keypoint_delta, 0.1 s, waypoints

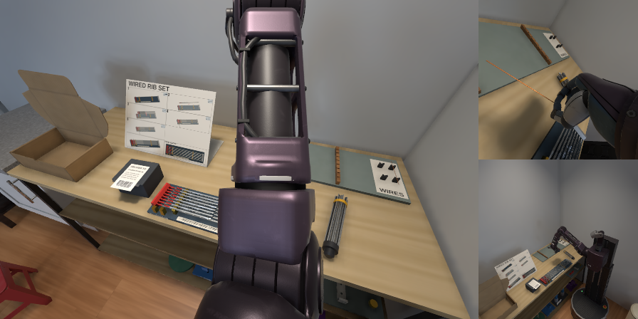R 136 450 441, 0 100 -1, 100 0 -6, 0, tips 15 35 90, 17 43 92, 5 37 55, -8 35 49, -18 35 44. Base. Head -72 42. Camera 1330, 0 67 74, 100 0 0

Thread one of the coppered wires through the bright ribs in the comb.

R501500499499500501499500501t501504498i500497498m500500501r500499500l500499501 B542533605 E501500
